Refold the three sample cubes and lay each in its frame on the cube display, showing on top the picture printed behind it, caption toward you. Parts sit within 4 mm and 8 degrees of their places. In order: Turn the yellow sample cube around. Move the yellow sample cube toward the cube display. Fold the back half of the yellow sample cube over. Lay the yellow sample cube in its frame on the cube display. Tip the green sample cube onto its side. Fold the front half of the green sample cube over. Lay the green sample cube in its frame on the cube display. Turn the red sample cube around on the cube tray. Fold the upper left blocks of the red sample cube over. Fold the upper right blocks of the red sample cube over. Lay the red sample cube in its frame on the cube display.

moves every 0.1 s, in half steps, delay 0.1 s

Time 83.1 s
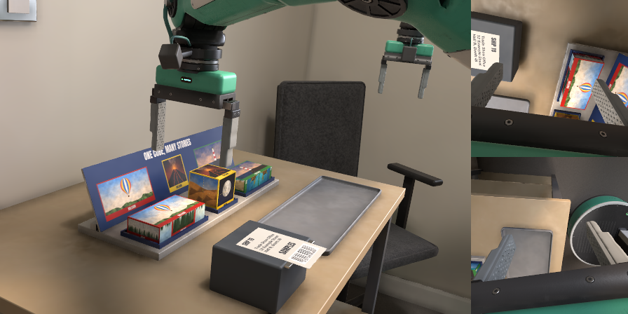C516 R611539564500600500597500475087e703500571 L489552430500600500412500548110e529481346

hold
hold
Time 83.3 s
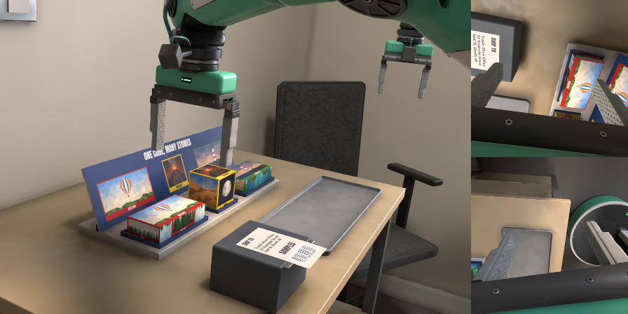C516 R611539564500600500597500475087e703500571 L489552430500600500412500548110e529481346

done
